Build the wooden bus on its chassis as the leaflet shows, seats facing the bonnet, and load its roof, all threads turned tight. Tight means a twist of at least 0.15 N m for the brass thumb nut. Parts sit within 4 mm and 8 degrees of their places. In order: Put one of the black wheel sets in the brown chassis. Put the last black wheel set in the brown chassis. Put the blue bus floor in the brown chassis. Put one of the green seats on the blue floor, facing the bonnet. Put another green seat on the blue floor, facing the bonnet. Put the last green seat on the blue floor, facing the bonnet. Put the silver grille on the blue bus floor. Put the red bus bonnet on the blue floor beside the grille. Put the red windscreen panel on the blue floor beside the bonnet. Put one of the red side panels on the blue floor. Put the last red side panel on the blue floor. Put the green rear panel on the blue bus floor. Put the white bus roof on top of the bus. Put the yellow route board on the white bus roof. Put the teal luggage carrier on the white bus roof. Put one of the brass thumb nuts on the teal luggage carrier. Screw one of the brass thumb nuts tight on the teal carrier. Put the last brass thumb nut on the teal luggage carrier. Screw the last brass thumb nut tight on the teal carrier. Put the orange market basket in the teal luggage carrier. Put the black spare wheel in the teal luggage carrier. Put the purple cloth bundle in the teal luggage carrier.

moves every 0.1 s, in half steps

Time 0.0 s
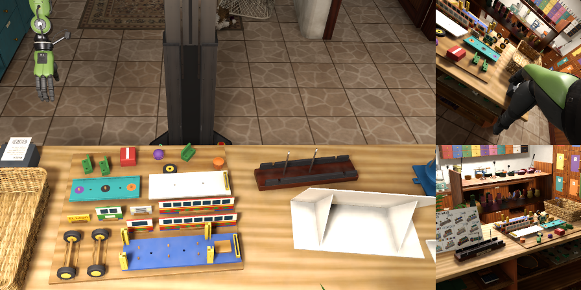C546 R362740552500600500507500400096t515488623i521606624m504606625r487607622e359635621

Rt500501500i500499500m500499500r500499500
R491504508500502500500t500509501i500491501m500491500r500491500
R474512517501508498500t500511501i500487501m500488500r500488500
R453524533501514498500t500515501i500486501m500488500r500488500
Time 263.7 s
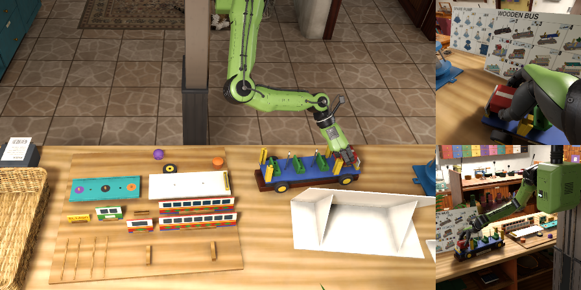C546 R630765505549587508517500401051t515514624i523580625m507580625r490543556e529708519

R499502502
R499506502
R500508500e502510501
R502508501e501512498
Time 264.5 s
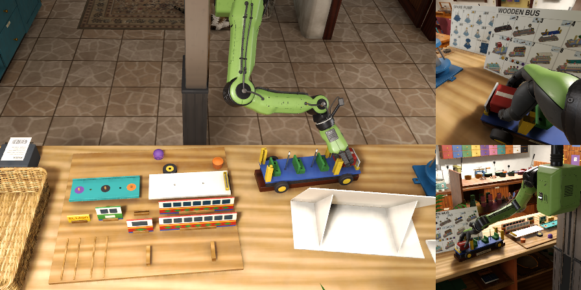C546 R630768505549587508517500401051t515514624i523580625m507580625r490543556e529711519

R497510500
R500498500
Rt503518497i499491499
hold
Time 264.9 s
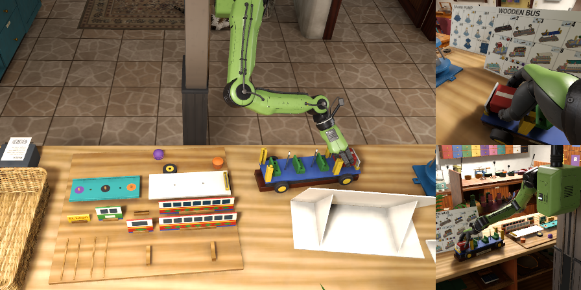C546 R630768505549587508517500401051t515514624i523580625m507580625r490543556e529712519

hold
hold
R498496499e499494502
R498492499e499488502
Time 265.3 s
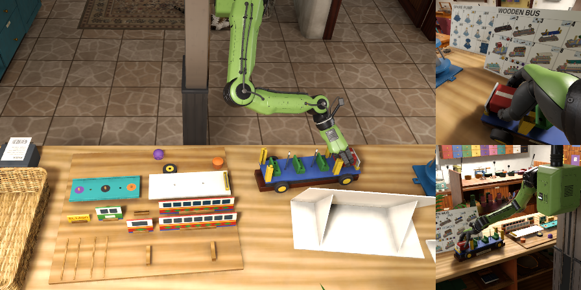C546 R630768505549587508517500401051t516514624i523580625m507580625r490543556e529711519

R498488499e500486500
R499490502
hold
hold
hold
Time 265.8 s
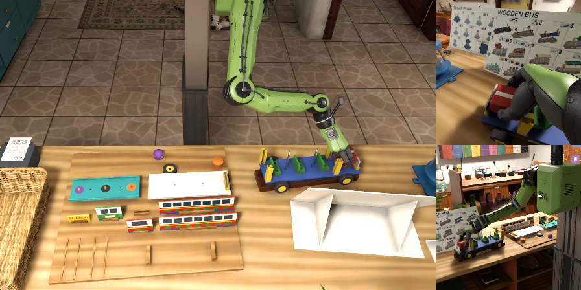C546 R630766505549587508517500401051t516514624i523580625m507580625r490543556e529710519

R500502500499500502500
R500506500
R500504500499500502500
R500502500
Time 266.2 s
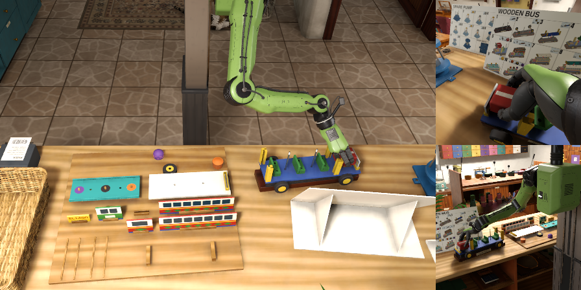C546 R630767505548587508517500401051t516514624i523580625m507580625r490543556e530710520

hold
R500500500500500500500
hold
R498500499500498500500
R498500496
R498500496500498500500t501518497i500491499m499491498
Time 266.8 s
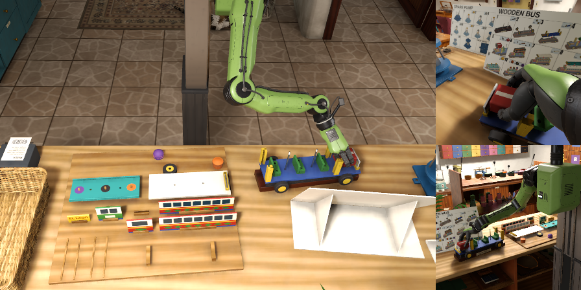C546 R630767504548587508518499402051t516514624i523580625m507580625r490543556e529710519

hold
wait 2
R499500502
R499502502
R500504500
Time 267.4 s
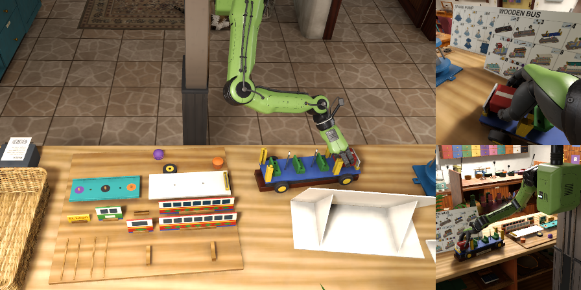C546 R630767504548587508518499402051t516514624i524580625m506580625r490543556e529710519

R500506500e500508500
R499508502e498510499
R499510502e498510499
R498512499e498510499
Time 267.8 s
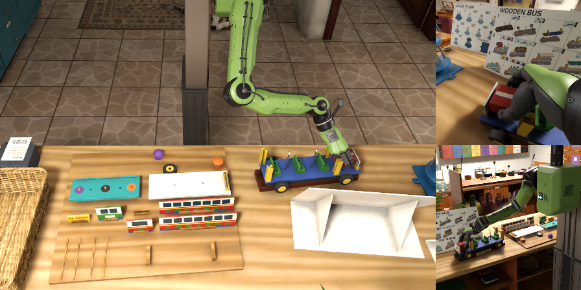C546 R630769504548587508519499402051t516514624i524580625m507580625r490543556e530711519

R500498500500500500500e500498500
hold
hold
hold
hold
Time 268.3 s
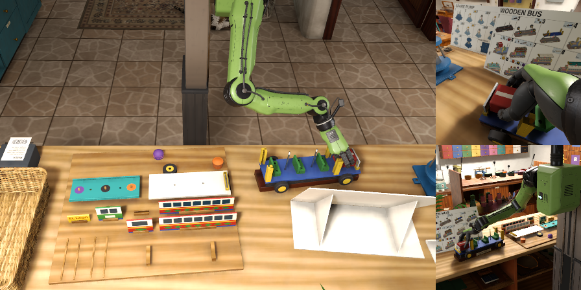C546 R630768504548588508519499402051t516514624i524580625m506580625r490543556e530711519

hold
R497496500
R497488500e498488499
R500486500e500486500
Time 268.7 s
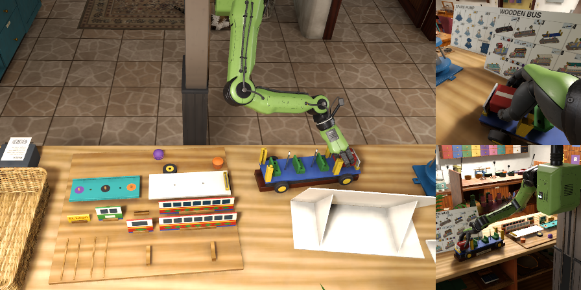C546 R630767504548588508519499402051t516514624i524580625m506580625r490543556e529710519

hold
hold
hold
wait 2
R499502502
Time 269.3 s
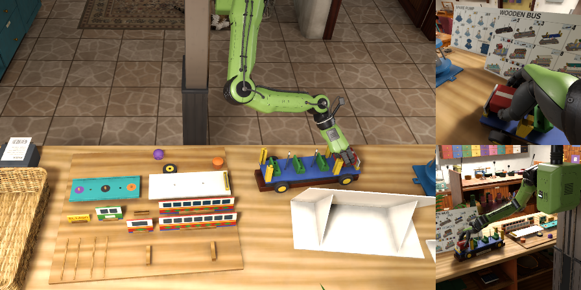C546 R630766504548587508519499402051t516514624i524580625m506580625r490543556e529709519

R499504502
R500506500e500506500
R500506500e500510497
R500508500e498510499
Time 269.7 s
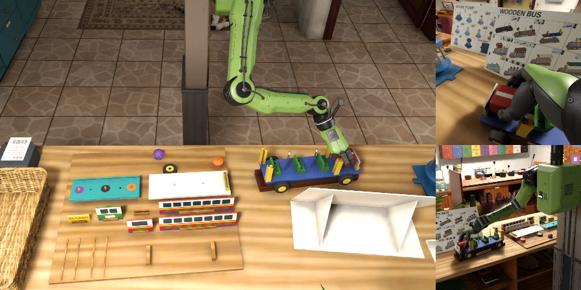C546 R630768504548587508519499402051t516514624i524580625m506580625r490543556e529710519

R499510502e500510500
R499510502e500510500
R500498500e500500500
hold
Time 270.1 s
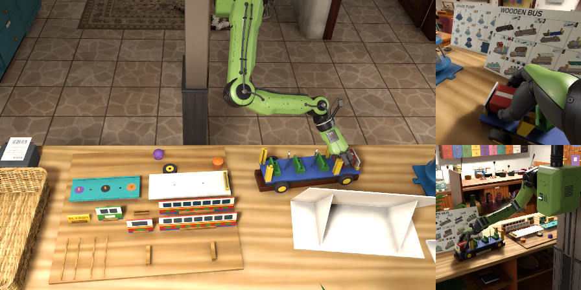C546 R630768504548588508519498402051t516514624i524580625m507580625r490543556e530712519

hold
hold
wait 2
R500496500
R499490502e498490499
